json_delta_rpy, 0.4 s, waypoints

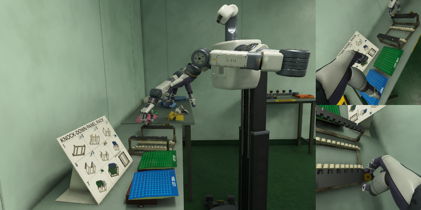R 511 -305 954, -2 0 -100, 87 50 -2, 34, tips 15 22 124, 23 71 126, 7 71 125, -10 40 66, -22 39 59. L 476 294 1174, 0 0 -100, -64 77 0, 96, tips 15 12 123, 21 -106 124, 4 -106 125, -13 -107 122, -28 -104 102. Base. Camera 816 1234 1336, -24 -96 -16, -97 25 -5

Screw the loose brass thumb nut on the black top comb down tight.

{"right": {"position": {"x": 2.1, "y": -1.4, "z": 2.2}, "rotation": {"roll": 0.4, "pitch": -0.8, "yaw": 31.7}, "thumb": {"thumb_x": -0.2, "thumb_y": -0.1, "thumb_z": -0.3}, "index": {"index_x": 0.0, "index_y": -0.1, "index_z": 0.0}, "middle": {"middle_x": 0.0, "middle_y": 0.1, "middle_z": 0.0}, "ring": {"ring_x": -0.1, "ring_y": -0.1, "ring_z": 0.4}, "little": {"little_x": 0.2, "little_y": -0.2, "little_z": 0.5}}, "left": {"position": {"x": 0.3, "y": 0.0, "z": -0.1}}, "base": {"forward": 0.0, "left": -0.1, "turn_left": 0.0}}
